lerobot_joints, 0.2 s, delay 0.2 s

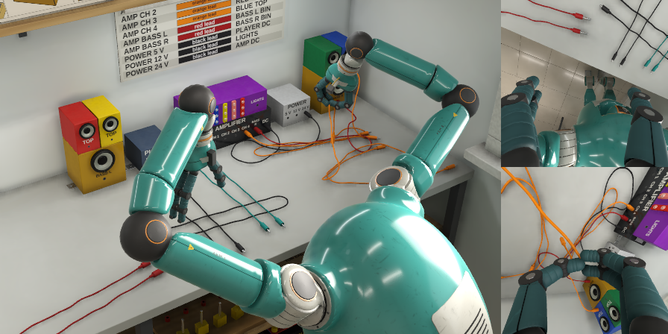R joints 104 125 -45 110 106 -91 13, 433 -476 184, 39 -11 -92, 92 15 37, 0, tips 0 -8 130, 12 3 131, -12 3 131. L joints 157 74 -73 105 -47 113 -14, 372 167 258, 0 0 -100, 0 -100 0, 126, tips 0 75 145, 12 -74 147, -12 -74 147. Torso joints 324. Base. Camera -484 1176 1231, 48 -67 -56, -81 -59 2
{"right_j1.pos": 103.7, "right_j2.pos": 124.6, "right_j3.pos": -45.0, "right_j4.pos": 110.4, "right_j5.pos": 106.4, "right_j6.pos": -91.1, "right_j7.pos": 13.2, "right_grip.pos": 0, "right_thumb_x.pos": 0.0, "right_thumb_y.pos": -8.1, "right_thumb_z.pos": 129.8, "right_index_x.pos": 11.5, "right_index_y.pos": 2.6, "right_index_z.pos": 131.1, "right_middle_x.pos": -11.5, "right_middle_y.pos": 3.3, "right_middle_z.pos": 130.6, "left_j1.pos": 157.0, "left_j2.pos": 74.2, "left_j3.pos": -73.0, "left_j4.pos": 105.1, "left_j5.pos": -46.5, "left_j6.pos": 113.0, "left_j7.pos": -14.0, "left_grip.pos": 100, "left_thumb_x.pos": 0.0, "left_thumb_y.pos": 75.1, "left_thumb_z.pos": 145.4, "left_index_x.pos": 11.5, "left_index_y.pos": -74.0, "left_index_z.pos": 146.6, "left_middle_x.pos": -11.5, "left_middle_y.pos": -74.0, "left_middle_z.pos": 146.6, "t1.pos": 324.1, "forward.pos": 0.0, "left.pos": 0.0, "turn_left.pos": 0.0}

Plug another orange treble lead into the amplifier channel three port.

{"right_j1.pos": 100.8, "right_j2.pos": 117.1, "right_j3.pos": -42.0, "right_j4.pos": 119.6, "right_j5.pos": 103.3, "right_j6.pos": -90.4, "right_j7.pos": 25.9, "right_grip.pos": 0, "right_thumb_x.pos": 0.0, "right_thumb_y.pos": -0.7, "right_thumb_z.pos": 125.4, "right_index_x.pos": 11.5, "right_index_y.pos": -4.0, "right_index_z.pos": 127.0, "right_middle_x.pos": -11.5, "right_middle_y.pos": -1.8, "right_middle_z.pos": 127.8, "left_j1.pos": 156.9, "left_j2.pos": 74.2, "left_j3.pos": -73.0, "left_j4.pos": 105.1, "left_j5.pos": -46.6, "left_j6.pos": 112.9, "left_j7.pos": -14.0, "left_grip.pos": 100, "left_thumb_x.pos": 0.0, "left_thumb_y.pos": 75.1, "left_thumb_z.pos": 145.4, "left_index_x.pos": 11.5, "left_index_y.pos": -74.0, "left_index_z.pos": 146.6, "left_middle_x.pos": -11.5, "left_middle_y.pos": -74.0, "left_middle_z.pos": 146.6, "t1.pos": 324.1, "forward.pos": -0.1, "left.pos": -0.1, "turn_left.pos": 0.0}
